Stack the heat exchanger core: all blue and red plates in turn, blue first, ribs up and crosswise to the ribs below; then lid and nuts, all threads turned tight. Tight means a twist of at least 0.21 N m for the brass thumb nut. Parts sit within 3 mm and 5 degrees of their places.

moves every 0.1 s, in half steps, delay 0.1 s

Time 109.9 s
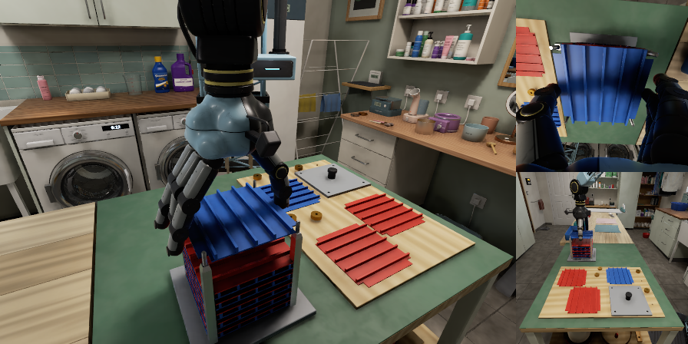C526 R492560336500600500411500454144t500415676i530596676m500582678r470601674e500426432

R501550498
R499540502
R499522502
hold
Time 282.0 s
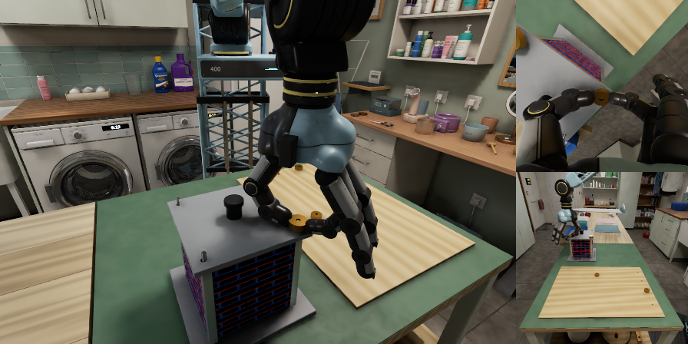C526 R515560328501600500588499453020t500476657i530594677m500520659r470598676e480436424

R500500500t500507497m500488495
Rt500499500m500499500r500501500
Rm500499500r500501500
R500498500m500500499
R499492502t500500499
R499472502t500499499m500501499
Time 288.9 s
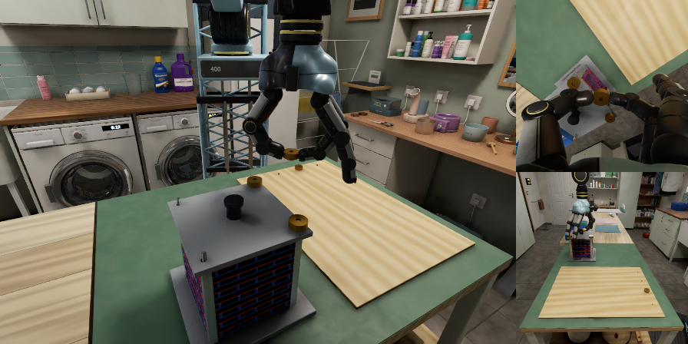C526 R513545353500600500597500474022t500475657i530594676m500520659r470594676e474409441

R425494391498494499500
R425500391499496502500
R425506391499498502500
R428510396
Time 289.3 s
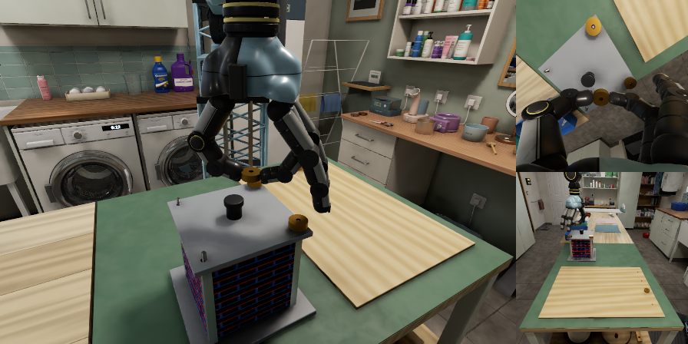C526 R497543329500600501598500478022t500475657i530594676m500520659r470594676e467424431

R439522411
R452534431
R474538458
R489532482
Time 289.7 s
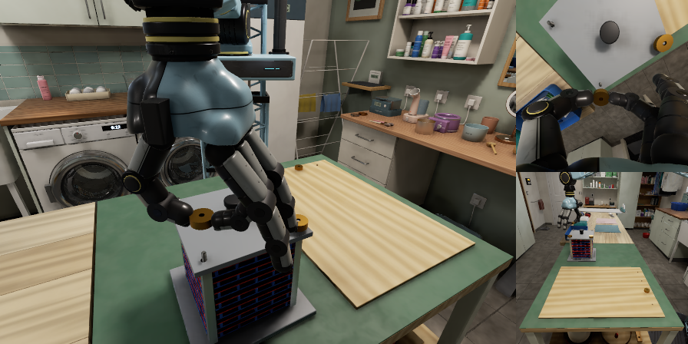C526 R484549312500600501598500478022t500475657i530594676m500520659r470594676e465444421

R498520493
R501508498
R502504501
hold
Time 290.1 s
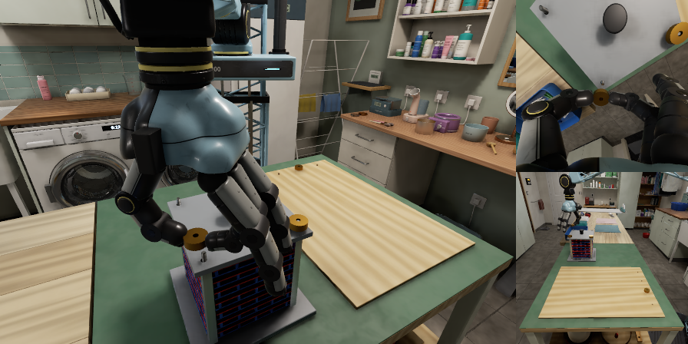C526 R483553310500600500598500478022t500475657i530594676m500520659r470594676e465449419

hold
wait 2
R502500501
R502504504
R504508505
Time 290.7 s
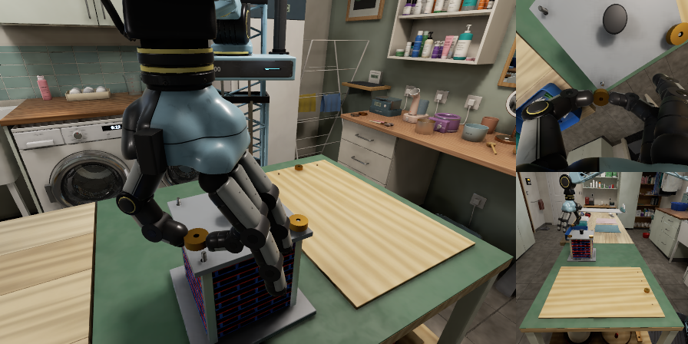C526 R484553311500600500598500478022t500475657i530594676m500520659r470594676e465449419

R502508507
R502506507
R502506507
R502508504
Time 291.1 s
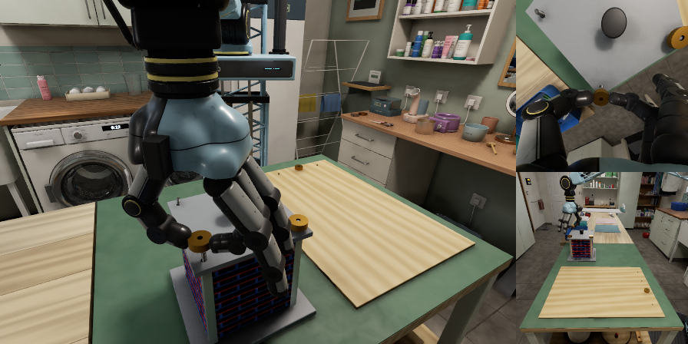C526 R484555312500600500598500478022t500475657i530594676m500520659r470594676e465448420

R502510504
R500510503
R500508500
R500510500
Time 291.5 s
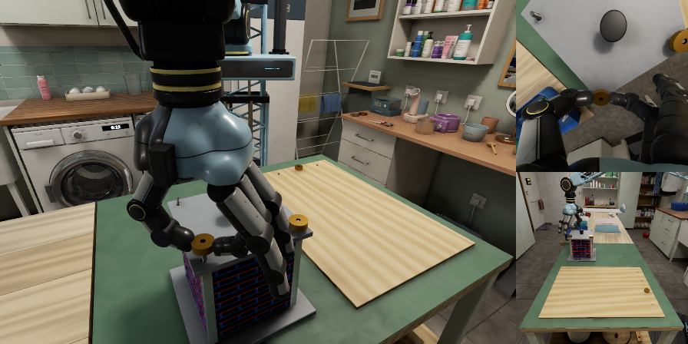C526 R485557313500600500598500478022t500475657i530594676m500520659r470594676e465448420

R502510501
R502510501
R499510502
R500508500
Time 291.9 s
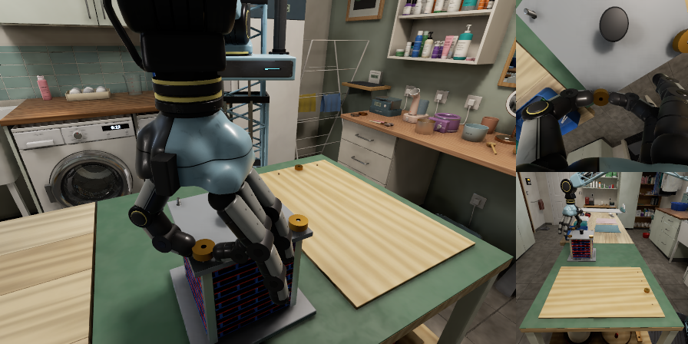C526 R485559313500600500598500478022t500475657i530594676m500520659r470594676e465449419

R500504500
R500500500
hold
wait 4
R500500500500530500500m500491496
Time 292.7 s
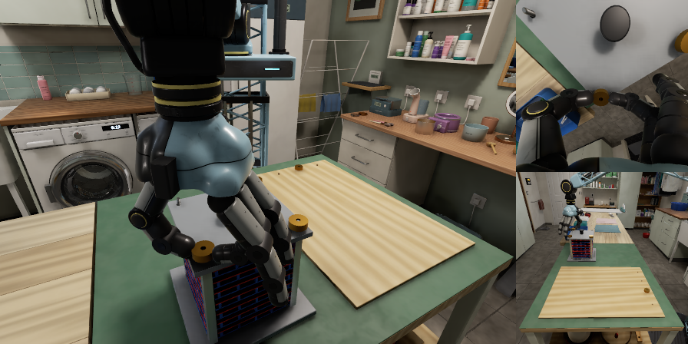C526 R485559313500600500598500478022t500475657i530594676m500520659r470594676e465450419

R500500500500562500500
R500500500500578500500t500505499
R498500499500586500500
R498500499500588500500
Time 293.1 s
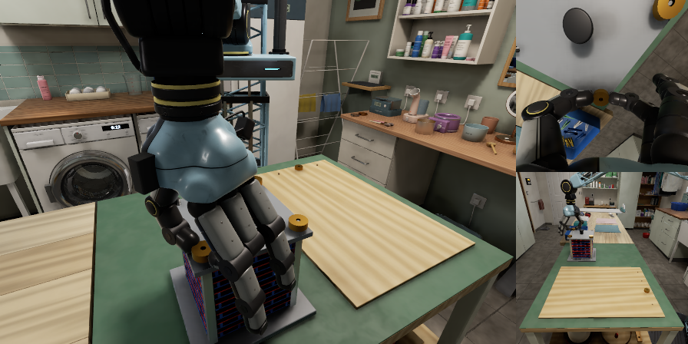C526 R484559313500600500577500437022t500475657i530594676m500520659r470594676e467449419

R498500499500588500500
R497502500500588500500
R499502502500588500500
R499500502502588501500
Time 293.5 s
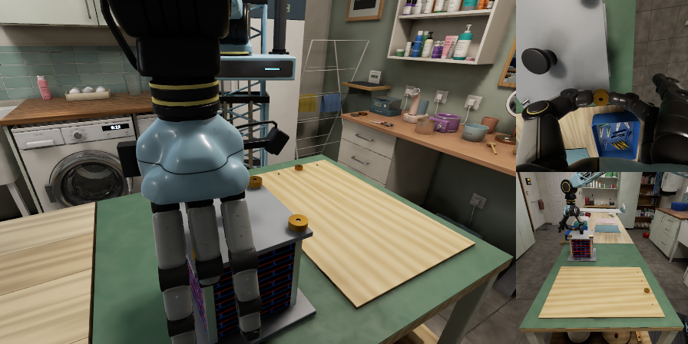C526 R484559312501600500529500404022t500475657i530594676m500520659r470594676e472447419

R497502500502588501500
R499502502499588502500
R499500502499588502500
R499502502500588500500
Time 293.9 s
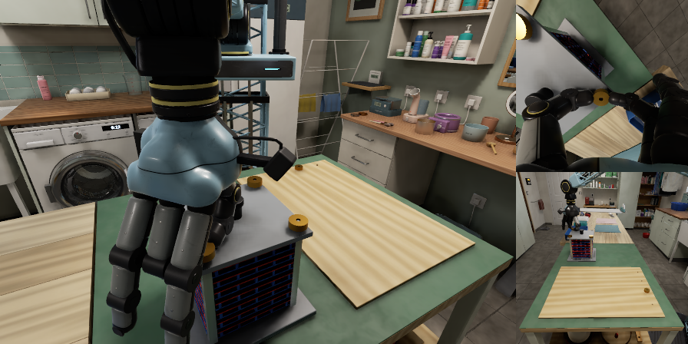C526 R484559312500600500456500410022t500475658i530594676m500520659r470594676e478447420

R499502502500588500500
R499500502500588500500
R499502502500588500500
R499502502500586500500
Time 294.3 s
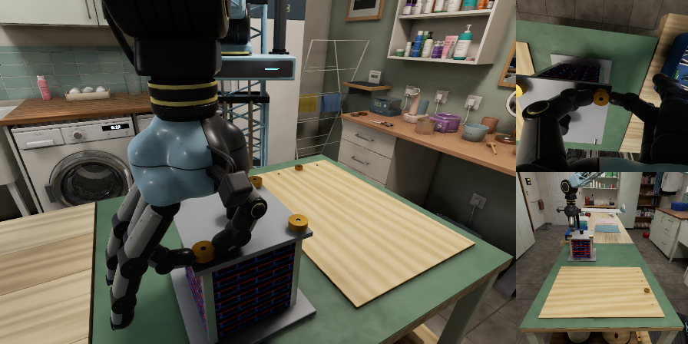C526 R484559313500600500409500458021t500475658i530594676m500520659r470594676e483447420

R499502502500586500500
R499502502500588500500e517500500
R500502503500586503500
R499502502502558501500
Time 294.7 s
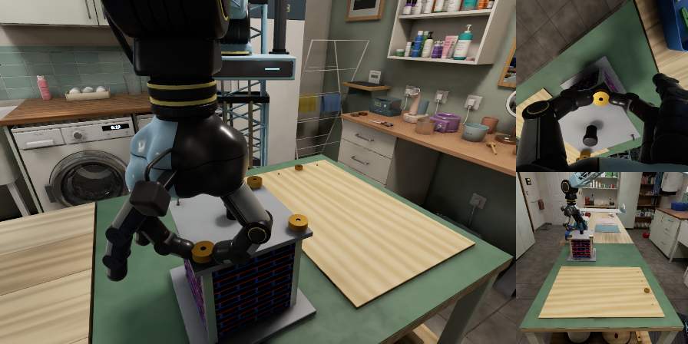C526 R484560313501600500403501523021t500475658i530594676m500520659r470594676e487447420

R499502502500522500500
R499500502
hold
Rt500505498m500493497
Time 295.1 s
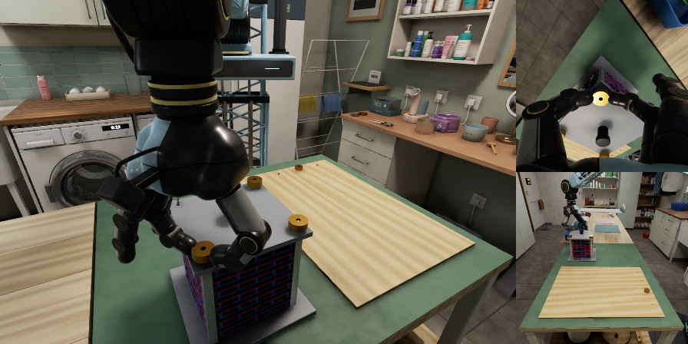C526 R484559313500600500408500540021t500475658i530594676m500519659r470594676e489447420

R500502500500494500500t500502499m500497499
R500502500500490500500t500499500m500499500
R499502502500476500500m500501500
R500502500500458500500t500499500
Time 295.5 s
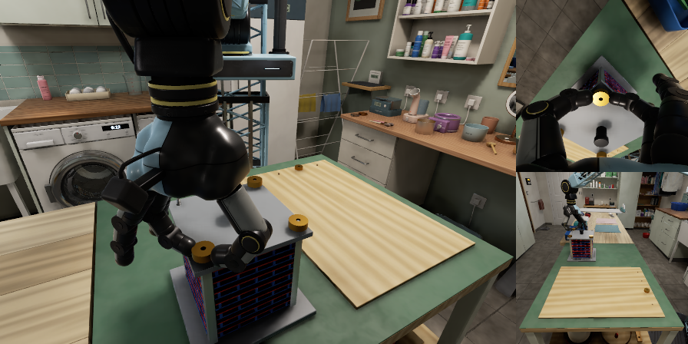C526 R484560313500600500406500535023t500474658i530594676m500520659r470594676e489447420

R500500500500436500500t500499500m500501500
R500500500500420500500t500498500m500502500
R500498500500412500500t500496500m500504500
R501498498500410500500t500496500
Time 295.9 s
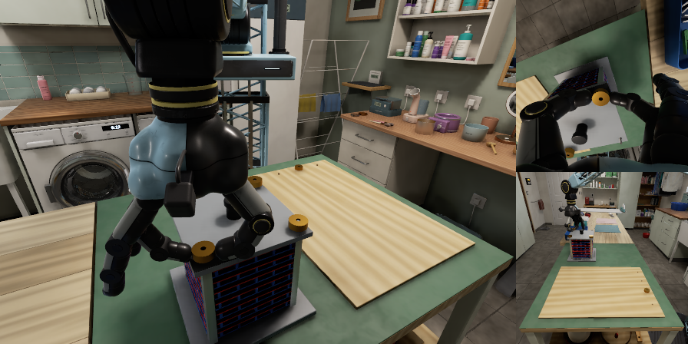C526 R484560313500600500401500484027t500472658i530594676m500522660r470594676e486447420

R501500498498410499500t500498500i500513494m500503500r500513494
R500500500501410498500t500501500i500517491m500502500r500520489
R500498500501410498500i500517490r500520488
R501500498500412500500i500516489r500516489
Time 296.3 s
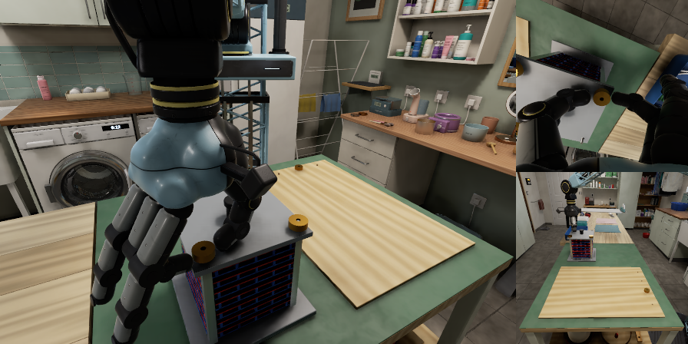C526 R484560313500600500428500431033t500470658i530605671m500526660r470605671e481447420

R502500501500412500500i500513490r500511491
R502500501500410500500i500510492r500507494
R500500500501410498500
R500500500501412498500r500503498
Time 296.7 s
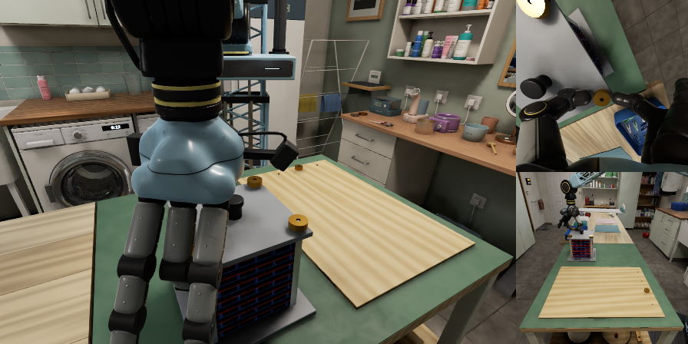C526 R484560313500600500496500400032t500471658i530623659m500526660r470623659e476447420

R500500500500412500500
R502500501498410499500i500501499
R500500500500410500500e470508500
R500500500500412500500
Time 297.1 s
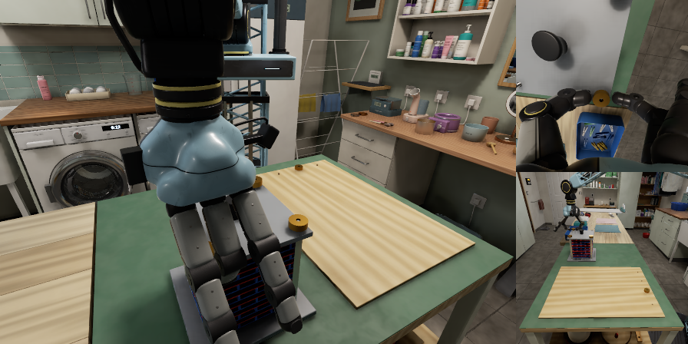C526 R484560313500600500560500420032t500471658i530624657m500526660r470625657e471447419

R500500500500414500500
R502498501500426500500
R500498500500460500500
R498500499500488500500
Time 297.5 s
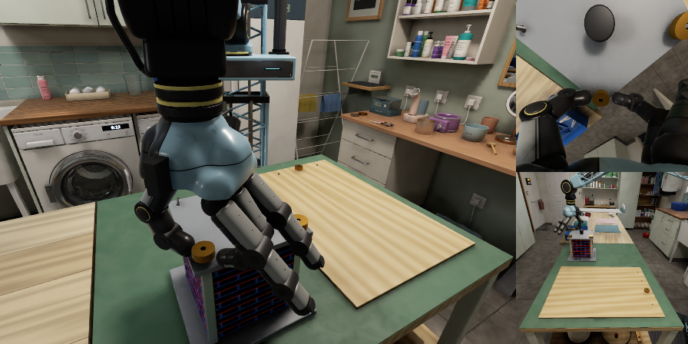C526 R485560313500600500594500467032t500471658i530625657m500526660r470625657e466449419

R500500500
hold
hold
Rt500501500
Rt500504500m500496500
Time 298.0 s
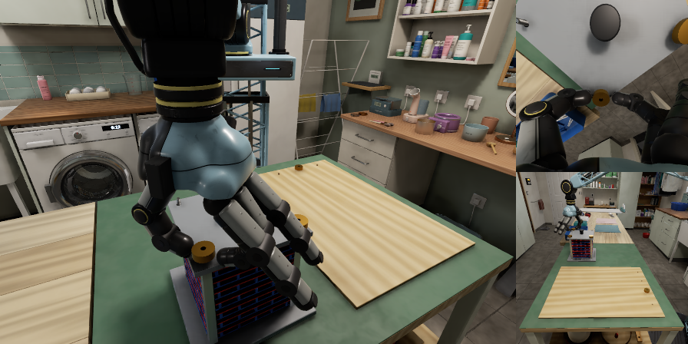C526 R485560313500600500595500468032t500471658i530625657m500526660r470625657e466449419

Rt500505500
Rm500496500
Rt500499500m500496500
Rm500496500
Rt500499500m500499500
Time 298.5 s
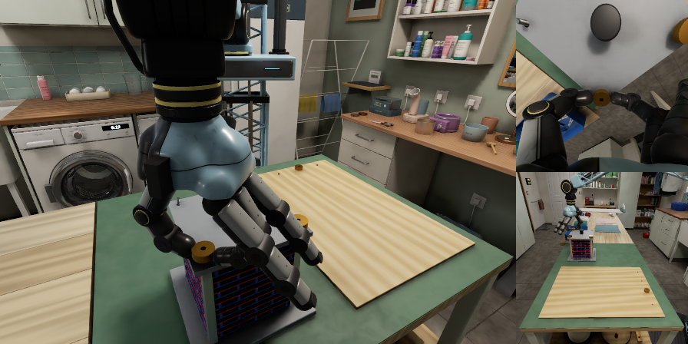C526 R484560313500600500595500468025t500474658i530625657m500523660r470625657e466449419

Rt500503498i500497503m500497498r500498502
Rt500506498i500493506m500494497r500494505
Rt500506497i500493506m500492496r500492507
Rt500507498i500492506m500491497r500492506
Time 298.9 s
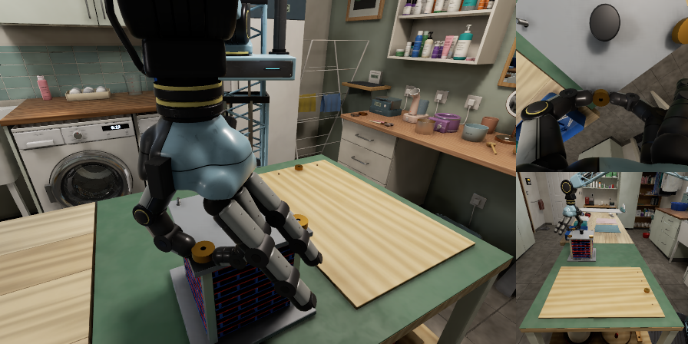C526 R485560313500600500595500468023t500474657i530622659m500521659r470623659e466449419

R500498500500522500500i500492506r500492506
R500498500500554500500i500492506r500492506
R500500500500574500500i500492505m500491496r500492505
R500500500500584500500i500492505r500492505
